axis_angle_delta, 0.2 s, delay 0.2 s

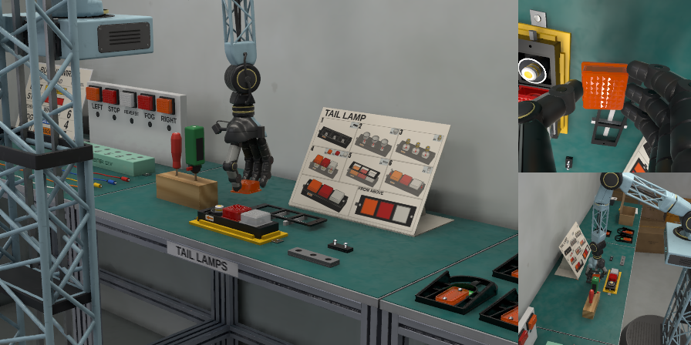R 571 -9 96, -2 -5 -100, 99 12 -3, 50, tips 0 -38 175, 30 35 178, 0 35 178, -30 35 178. Camera -1049 -1587 669, 71 67 -24, 69 -73 0

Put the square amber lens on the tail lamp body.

position: -9.8 -0.9 0.1; rotation: -0.18 0.20 -0.96 7.0; gripper: 3.5; thumb: 0.0 1.6 -0.4; index: 0.0 -0.8 -0.2; middle: 0.0 -0.9 -0.2; ring: 0.0 -1.0 -0.2
